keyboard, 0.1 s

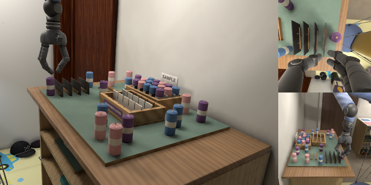R -369 224 1053, 0 100 -1, -82 0 -57, 13, tips 0 -19 177, 15 17 178, -15 18 178. Base. Camera 339, 2 28 96, 100 -8 0

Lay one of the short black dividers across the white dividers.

-
